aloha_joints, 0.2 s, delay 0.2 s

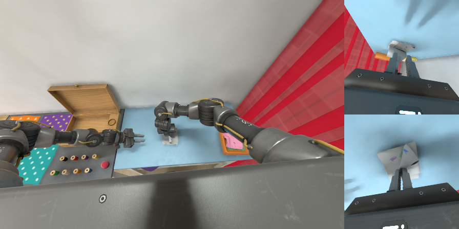R joints 57 -5 -97 63 -76 -37 160, 456 -10 80, 13 -13 -98, -2 -99 13, 7. L joints 59 44 -123 93 5 9 -132, 420 167 105, 15 -76 -63, 98 19 0, 24. Torso joints 916. Base. Head -5 57. Camera 120 -6 838, 54 -5 -84, -9 -100 0
[1.025, 0.772, -2.146, 1.626, 0.085, 0.155, -2.299, 0.22, 0.994, -0.092, -1.687, 1.106, -1.330, -0.653, 2.785, 0.07, 0.916, 0.000, 0.000, 0.000, -0.086, 0.995]

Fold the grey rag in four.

[1.025, 0.772, -2.146, 1.626, 0.085, 0.155, -2.298, 0.22, 0.966, -0.179, -1.720, 0.937, -1.262, -0.641, 2.701, 0.04, 0.916, 0.000, 0.000, 0.000, -0.083, 0.996]
